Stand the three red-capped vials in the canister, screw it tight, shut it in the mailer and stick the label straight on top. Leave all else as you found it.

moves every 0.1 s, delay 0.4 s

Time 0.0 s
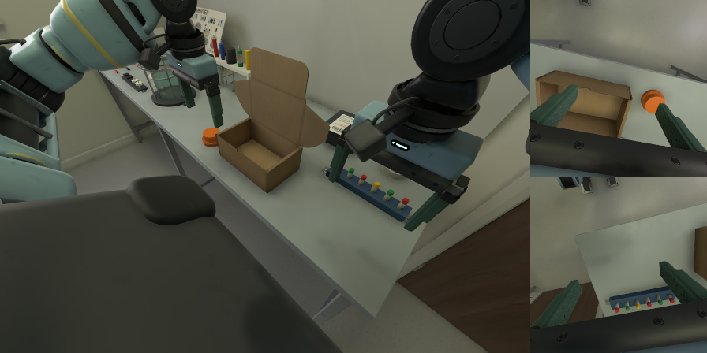C548 R538567290499600500430500571110e585522231 L462568354500600499430501572110e395541328 E546547

hold
E490498
E466491
E432483
E399475
E378470
E374469
E387472
E416479
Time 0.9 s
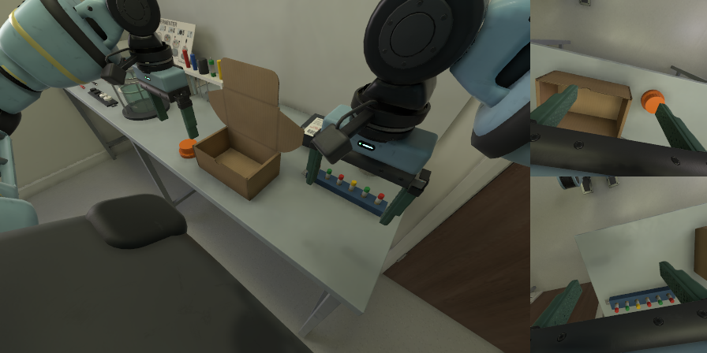C545 R527568295499600500419500559110e583523245 L441569345500600499419501559110e380542309 E536545

hold
hold
hold
hold
hold
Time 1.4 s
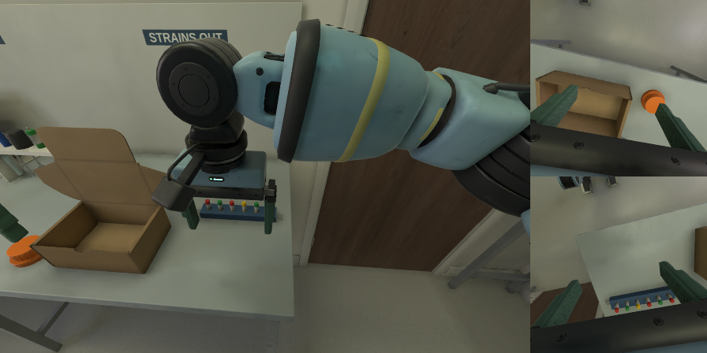C537 R484572298500600499400500504110e558527287 L384573292501600500400501504110e354545228 E503537

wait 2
B501501502
B503507509
B505515520
B508523530
B510528536
B510530538
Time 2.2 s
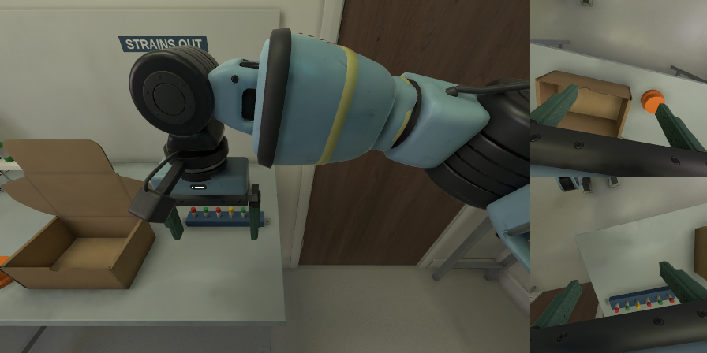C536 R480572297500600499400500499110e555527290 L381573287501600500400501500110e353546221 E500536

B510527535
B508522529
B505514519
hold
hold
